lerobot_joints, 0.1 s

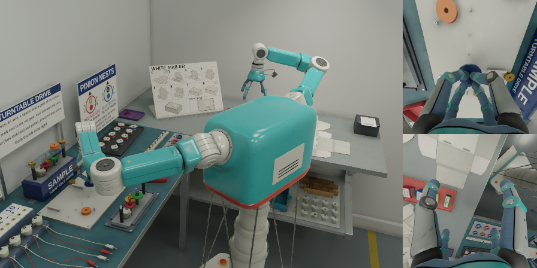R joints 72 97 -43 123 115 -101 -41, 341 -375 243, 1 1 -100, 0 100 1, 126, tips 0 -73 123, 72 0 123, 0 72 123, -72 0 123. L joints 39 78 -29 96 -97 95 98, 443 487 66, 0 1 -100, 26 97 1, 5, tips 0 9 122, 10 0 122, 0 -9 122, -9 0 122. Torso joints 363. Base. Camera -705 1066 925, 62 -64 -46, -70 -71 5
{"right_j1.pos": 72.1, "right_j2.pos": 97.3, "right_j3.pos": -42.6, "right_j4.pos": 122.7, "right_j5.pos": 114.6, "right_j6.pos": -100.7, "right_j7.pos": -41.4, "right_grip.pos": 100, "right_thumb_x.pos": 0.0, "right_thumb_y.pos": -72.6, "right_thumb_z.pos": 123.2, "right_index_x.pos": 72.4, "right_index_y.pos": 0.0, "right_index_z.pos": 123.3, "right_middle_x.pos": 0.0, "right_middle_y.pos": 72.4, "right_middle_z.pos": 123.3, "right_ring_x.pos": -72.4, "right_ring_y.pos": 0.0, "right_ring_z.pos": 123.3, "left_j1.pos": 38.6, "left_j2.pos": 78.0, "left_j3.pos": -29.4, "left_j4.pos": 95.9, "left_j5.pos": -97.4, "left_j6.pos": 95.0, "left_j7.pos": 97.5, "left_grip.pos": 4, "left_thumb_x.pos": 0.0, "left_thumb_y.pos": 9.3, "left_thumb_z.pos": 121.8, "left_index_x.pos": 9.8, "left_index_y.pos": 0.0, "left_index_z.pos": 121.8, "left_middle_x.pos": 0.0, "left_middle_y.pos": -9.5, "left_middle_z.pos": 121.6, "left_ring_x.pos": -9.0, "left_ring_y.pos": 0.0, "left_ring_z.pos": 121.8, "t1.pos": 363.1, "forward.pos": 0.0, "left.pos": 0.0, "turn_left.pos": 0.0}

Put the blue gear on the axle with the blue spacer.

{"right_j1.pos": 72.1, "right_j2.pos": 97.3, "right_j3.pos": -42.6, "right_j4.pos": 122.8, "right_j5.pos": 114.5, "right_j6.pos": -100.7, "right_j7.pos": -41.4, "right_grip.pos": 100, "right_thumb_x.pos": 0.0, "right_thumb_y.pos": -72.5, "right_thumb_z.pos": 123.2, "right_index_x.pos": 72.3, "right_index_y.pos": 0.0, "right_index_z.pos": 123.3, "right_middle_x.pos": 0.0, "right_middle_y.pos": 72.3, "right_middle_z.pos": 123.3, "right_ring_x.pos": -72.3, "right_ring_y.pos": 0.0, "right_ring_z.pos": 123.3, "left_j1.pos": 34.2, "left_j2.pos": 82.6, "left_j3.pos": -26.0, "left_j4.pos": 108.5, "left_j5.pos": -93.3, "left_j6.pos": 94.4, "left_j7.pos": 108.4, "left_grip.pos": 0, "left_thumb_x.pos": 0.0, "left_thumb_y.pos": -4.7, "left_thumb_z.pos": 113.3, "left_index_x.pos": -11.5, "left_index_y.pos": 0.0, "left_index_z.pos": 107.5, "left_middle_x.pos": 0.0, "left_middle_y.pos": 11.7, "left_middle_z.pos": 107.4, "left_ring_x.pos": 12.4, "left_ring_y.pos": 0.0, "left_ring_z.pos": 106.8, "t1.pos": 363.1, "forward.pos": 0.0, "left.pos": 0.0, "turn_left.pos": 0.0}
